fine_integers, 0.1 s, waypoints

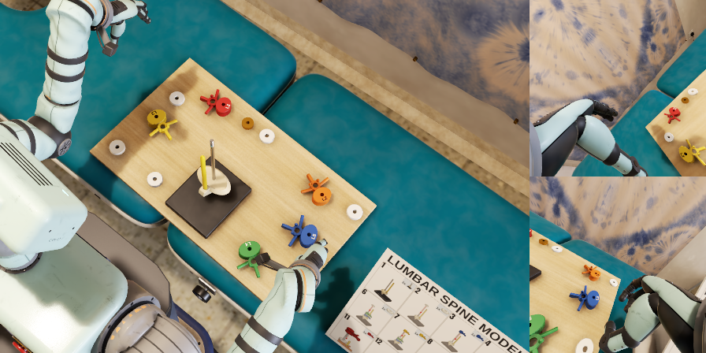R 384 -271 875, 5 27 -96, 98 -19 0, 23, tips 13 15 91, 14 64 91, 5 36 61. L 469 255 1092, -1 0 -100, -100 0 1, 81, tips 13 10 103, 18 -89 104, 3 -89 105. Camera -39 -423 2339, 33 21 -92, 62 -78 4
38419,-27086,87513,-22748,-18723,-3165,2287,1314,1464,9106,1361,6380,9138,533,3643,6124,46886,25473,109184,22199,-22203,-89,8060,1276,1032,10332,1779,-8901,10427,346,-8950,10526

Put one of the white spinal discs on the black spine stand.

37067,-26728,80492,-22840,-17321,-4520,3011,1311,965,9052,1261,6880,9138,533,3632,6201,47149,27481,108631,22221,-22201,-37,8060,1276,1032,10332,1780,-8901,10427,346,-8950,10526
